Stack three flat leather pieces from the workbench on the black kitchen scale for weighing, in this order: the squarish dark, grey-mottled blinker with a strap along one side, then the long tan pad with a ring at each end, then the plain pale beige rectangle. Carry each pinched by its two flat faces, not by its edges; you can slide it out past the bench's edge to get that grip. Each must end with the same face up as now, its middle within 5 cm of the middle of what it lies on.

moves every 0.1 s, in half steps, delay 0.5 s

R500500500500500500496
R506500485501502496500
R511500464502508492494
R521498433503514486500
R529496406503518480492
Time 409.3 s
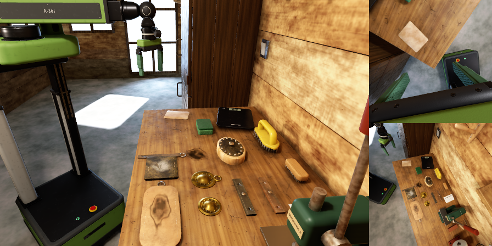C527 R459570518500600500436500423110e434503517

R536494387504520476500
R539492376506522475493
R540488372507524473500
R539486369509526471493
R538482371509526471500
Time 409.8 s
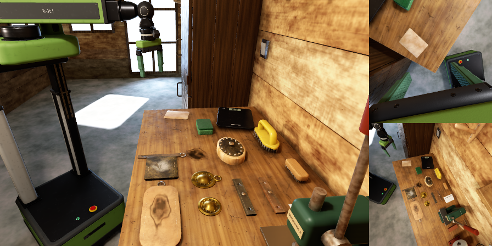C527 R462570508507600502431506428092e433503508

R538480371509524471492
R538478371511524474500
R536474371511524474493
R534472370513524472500
R534468370513522472493
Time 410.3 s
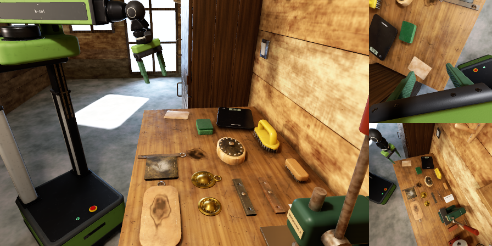C527 R471568480528596505422525443078e428503483

R532466370515522473500
R530466371515520475493
R529464373516520475500
R528460373516520475494
R525460376518520476500
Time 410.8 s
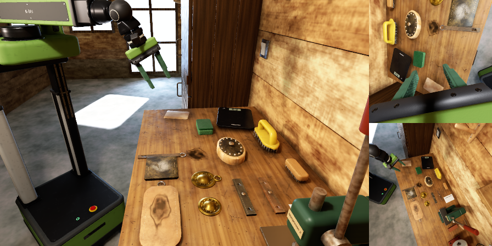C527 R479562451548588507421546461056e424503458

R520460386518518478500
R518466403515514481500
R514472427510510484500
R508482452507506489500
R503490478503504495497
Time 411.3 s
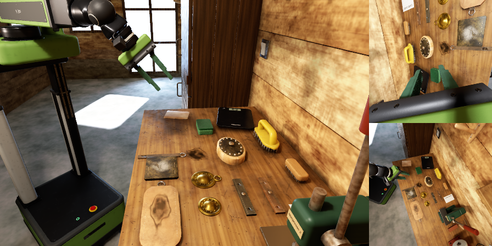C527 R485554423565576509427565480043e422503432

R502496492500502498500
hold
hold
hold
hold
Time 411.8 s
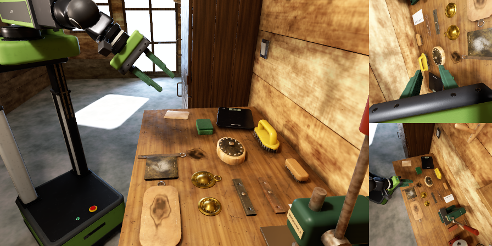C527 R487549408573568511433574491043e420503418

hold
R500506500
R500514500e500514500
R500526500e500526500
R500538500e500538500
R500550500e502546500
R500560500e504552501
R500568500e506554501
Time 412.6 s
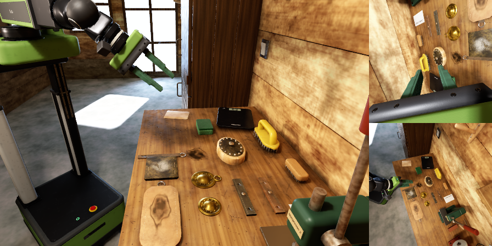C527 R487549408573568510433574491040e420504418

R500568500e506554501
R500562500e502554500
R500562500e502554500
R500560500e500554500
R500560500e500554500
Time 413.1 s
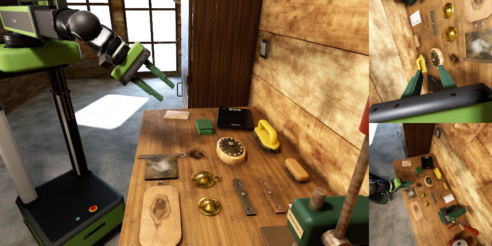C527 R487559408573568510432573491040e421514418

R500560500e500554500
R500558500e500554500
R500558500e500554500
R500562500e502554500
R500562500e502554499
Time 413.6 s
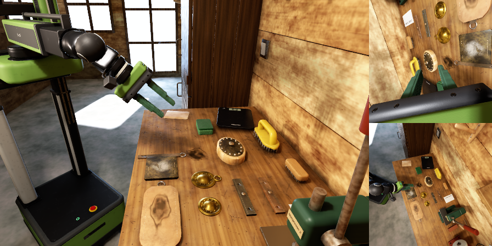C527 R487572408572569510432572491040e421527418

R500562500e502554499
R500560500e500554500
R500558500e500554500
R500560500e500554500
R500560498e500554500
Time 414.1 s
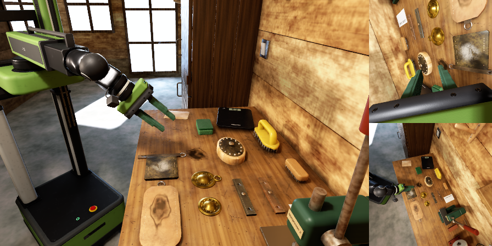C527 R487584408572569510432572491040e421539418

R500560500e502554499
R500558500e500554500
R500550500e496554499
R500540500e494548499
R500528500e496532499
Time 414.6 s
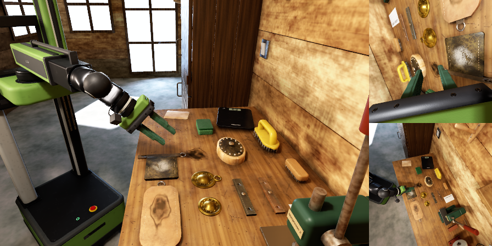C527 R487597408572569510432573491040e421552418

R500514500
hold
hold
R500512502499500506500
R499524504499500514500
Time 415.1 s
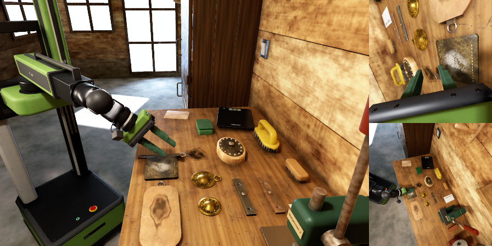C527 R487608408573568510433574491040e420563418

R499530504498500518500
R498532501497500520500
R500528502498500518500
R501524502499500514500
R502518500497500512500
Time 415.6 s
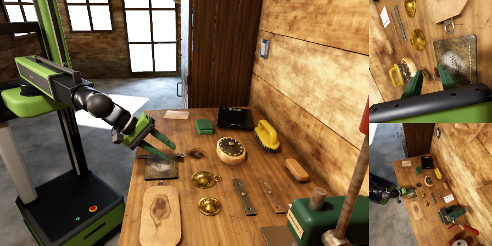C527 R487610408572569510431572491040e421563419

R500516500497500512500
R500510500
hold
hold
hold
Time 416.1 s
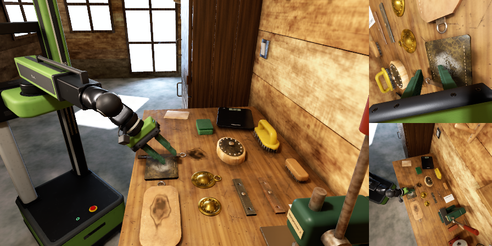C527 R487616409562578509423563490040e427564419

R488504497
R475504494
R453504488
R444504484
R436504484
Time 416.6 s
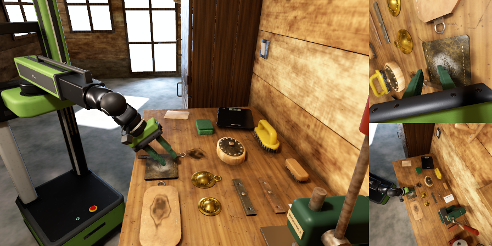C527 R487617409559580508420559489036e429563420

R436504482
R442504484
R454502486500500500500
R469492490502500492500
R483478494502500484500
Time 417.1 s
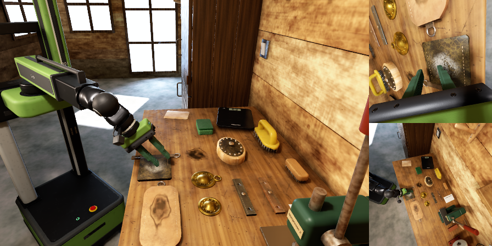C527 R479617407559580508420559489036e420564418

R490458498505500472500
R490442500505500464500
R486430499506500460500
R482422498507500456500
R476414496507500456500
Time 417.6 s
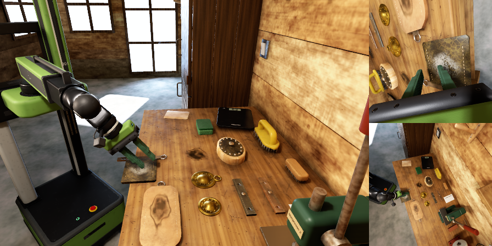C527 R468617404561579508422561489040e409564417

R470410495507500454500
R463406493505500454500
R456402493505500454500
R450398494505500454500
R444396492507500454500
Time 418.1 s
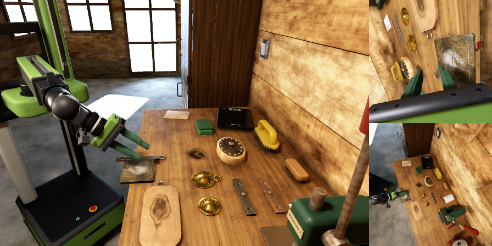C527 R465603404580559511442581492040e395564416

R440398491507500456500
R438402491506500458500
R444418492505500464500
R456436493505500472500
R472460495
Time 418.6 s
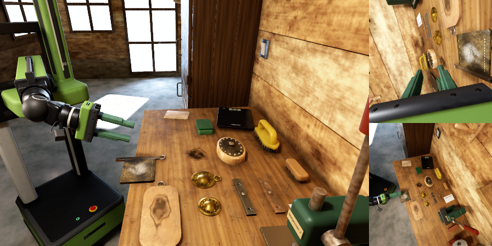C527 R456583403595529513472596496040e378564416

hold
R496492499
hold
hold
hold
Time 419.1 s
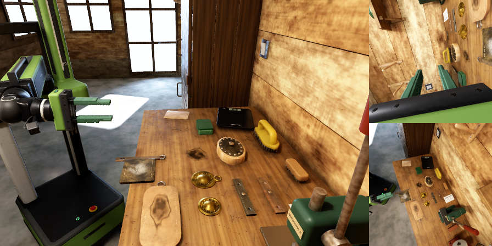C527 R444565401599503513497600500040e367564415

R500504500500500500500
R500512500e500514498
R500524500e500528498
R500538500e500540498
R502550500e500546498
R502560500e500552498
R500566500e500554498
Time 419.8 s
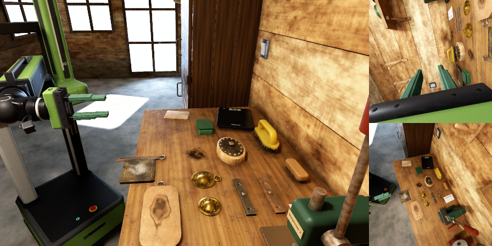C527 R443564401599501513499600500040e366564415

R500564500e500554498
R500562500e500554498
R500560500e500554498
R500558500e500554498
R500560500e500554498
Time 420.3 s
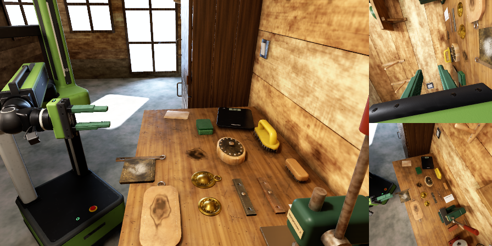C527 R443575401599501513499600500040e366574415

R500560498e500554498
R500560498e500554498
R500558500e500554498
R500556500e500554498
R500558500e500554498
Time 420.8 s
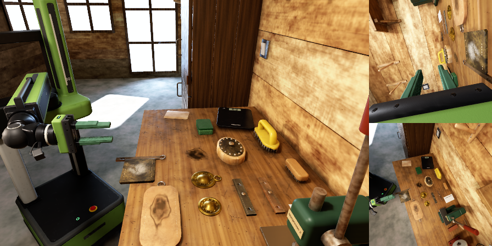C527 R443588401599502513498600500040e366587415

R500558500e500554498
R500558500e500554498
R500558500e500554498
R500558500e500554498
R500560500e500554498
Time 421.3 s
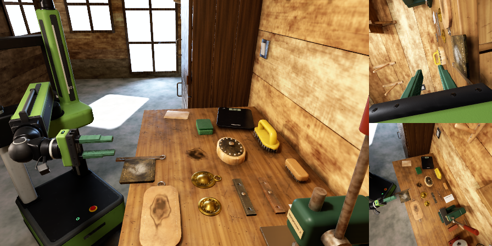C527 R443600401599501513498600500040e366599415

R500558500e500554498
R500554500e500554498
R500546500e500554498
R500534500e500540498
R500520500e500524498
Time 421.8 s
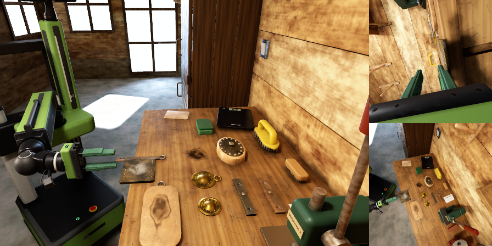C527 R443613401599501513499600500040e366612415

hold
hold
hold
R522500503500500500491
R542500506500500500484
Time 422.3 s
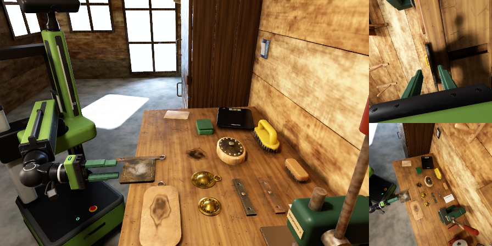C527 R443622401599500513500600500040e366622415

R554500507
R548500506
R532500504
hold
hold
R500500500500500500476
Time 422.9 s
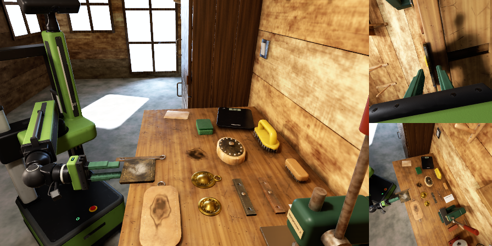C527 R448622402599500513500600500023e371622415

hold
hold
hold
hold
hold
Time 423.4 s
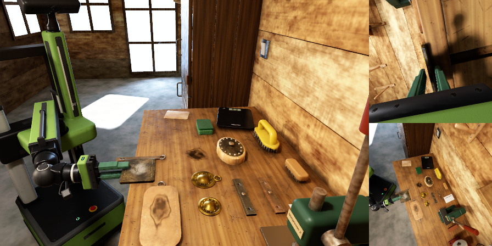C527 R453622402599500513500600500024e374622415

R500498500
R500490500e500492498
R500480500e500482498
R500466500e500468498
R500456500e500458498
R500444500e500450498
R500434500e500448498
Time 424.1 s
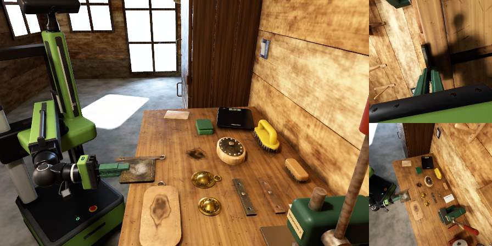C527 R453622402599500513500600500007e374622415

R500430500e500446498
R500432500500500500500e500446498
R500434500e500446498
R500438500e500446498
R500440500e500446498
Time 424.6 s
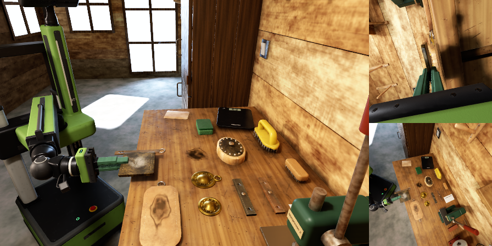C527 R453612402599500513500600500007e374613415

R500442500e500446498
R500442500e500446498
R500438500e500446498
R500438500e500446498
R500440500e500446498
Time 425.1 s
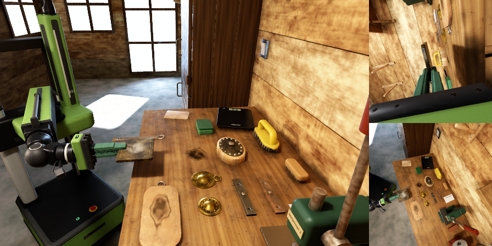C527 R453599402599498513502600500007e374600415

R500438500e500446498
R500440500e500446498
R500442500e500446498
R500440500e500446498
R500440500e500446498
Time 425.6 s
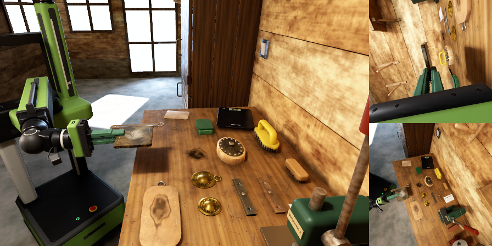C527 R453587402599498513501600500007e374588415

R500440500e500446498
R500442500e500446498
R500448498e500446498
R500460500e500454498
R500472500e500468498
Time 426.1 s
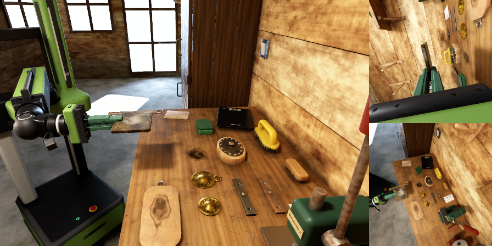C527 R453574402599499513501600500007e374575416

hold
hold
hold
R519502515500498500500
R537506532500496502500
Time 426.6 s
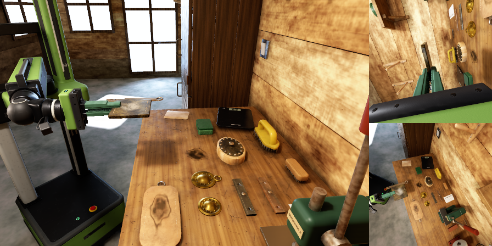C527 R453564402599500513500600500007e374564415

R563512555499494504500
R578516569499492506500
R589518580498492508500
R594518585500492508500
R598520588500490508500
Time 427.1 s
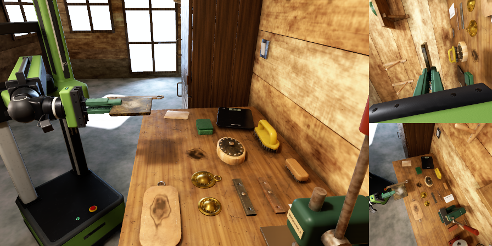C527 R456564405599501514499600500007e377564417

R597520590500490508500
R597520590498490508500
R597520590498490508500
R597522590498490510500
R598522588498490510500
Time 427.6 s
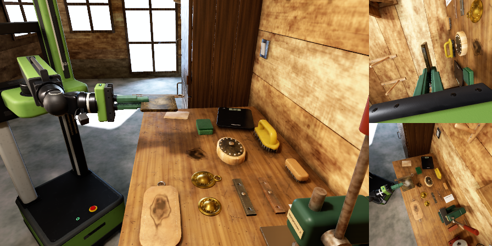C527 R475568422598507520493600499007e394564427

R596524588498490510500
R595524590498490510500
R595526590497492512500
R595528590497492512500
R593530589497490514500
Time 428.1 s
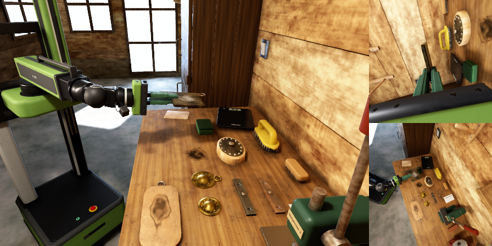C527 R497573441595514527486599497007e414564439

R594532587497490514500
R594536587494490515500
R593538589494490515500
R591540589494490517500
R590542586494490517500
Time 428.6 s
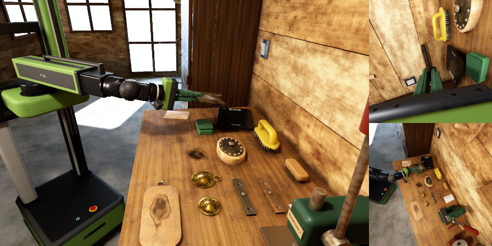C527 R519579461591523533478597493007e435564451

R586542583492490517500
R580538578492490517500
R565532563495492513500
R548524547496496509500
R527512525497498505500
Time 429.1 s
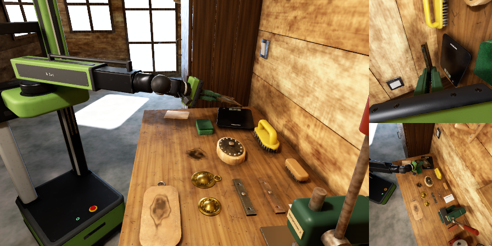C527 R540588480585536539467593487007e459564463

R512504511
R501500502
hold
hold
R508512502499500506500
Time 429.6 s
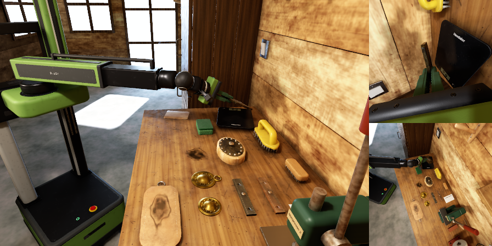C527 R553594494579546541458589481007e476564472

R515526506495500511500
R518536509492500517500
R518538509491500518500
R515532508494500515500
R511522505495500511533
R505512503
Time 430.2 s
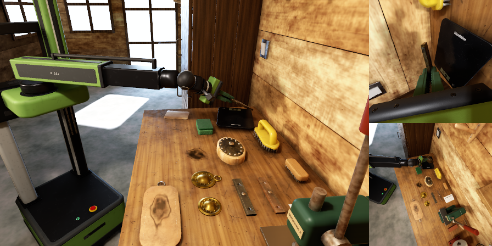C527 R554596494578548541457588480007e478564473

hold
hold
R499502498500500502500
R497510497497500505500
R495520497492498508500
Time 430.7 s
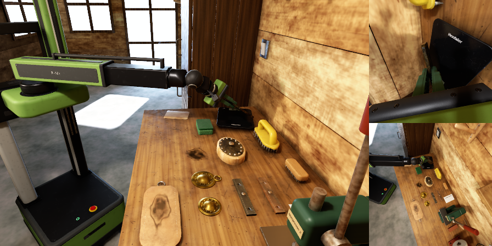C527 R558603496572558538447581476024e485564476

R492530498489498512500
R490534498488498516500
R491534496490498516500
R491530494490498516500
R489526493490498514500
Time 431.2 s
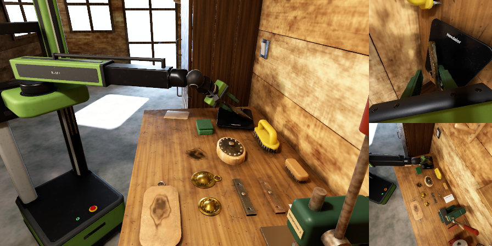C527 R557604496571560537445580474041e486564476

R485520492493498511500
R476512488496500507500
R466506481
R460502480
R462500480
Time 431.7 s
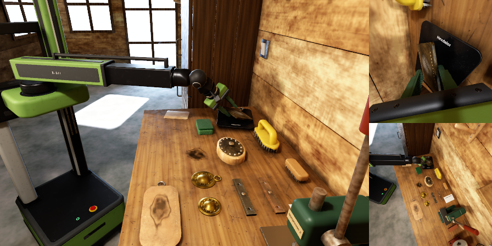C527 R555611495563570533438571467041e489564477

R475500485
hold
hold
hold
R496488499503500495500
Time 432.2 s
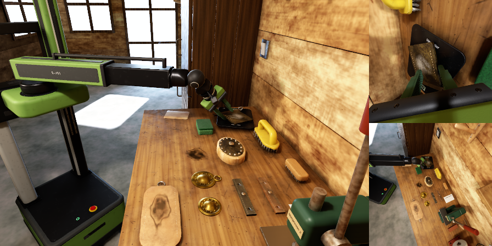C527 R549613492560574532435568466040e484564475

R491474496508500485500
R482454491512500476500
R475438485516500469500
R467424473519500464500
R462418462520502462500
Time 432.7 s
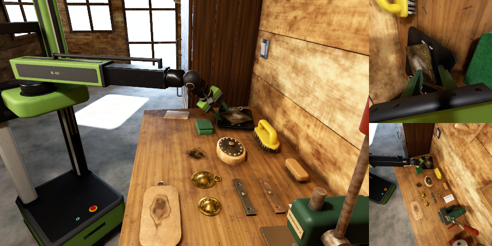C527 R547613490560573532435568466040e482564474

R456422436519504466500
R454434412515506473500
R457456390509508482500
R462474379505510489500
R467488374503512495500
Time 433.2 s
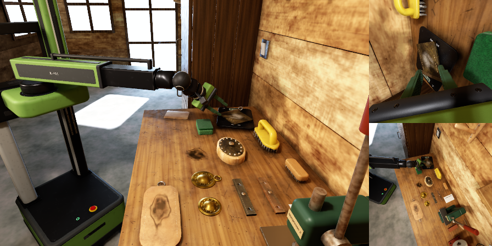C527 R542601487573556539450583474040e466564467

R470494373502512499500
R470498371500512500500
R470500371500512500500
R470500373500512500500
R470500373500512500500
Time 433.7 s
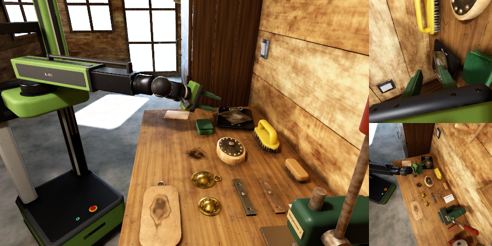C527 R532590466583540538464592483040e452564449

R468502372498512500500
R468502372498512501500
R468502372500512502500
R467504374500512502500
R464510378499512504500
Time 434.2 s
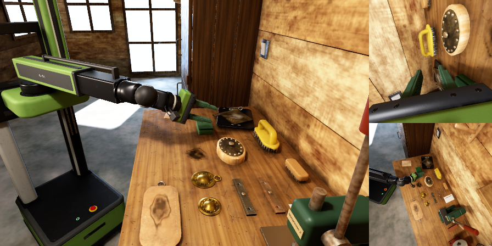C527 R525590437587539531463592487040e445564428

R464516382498510508500
R461522385498510510500
R460528389497510514500
R456532394496510516500
R455536398496510517500
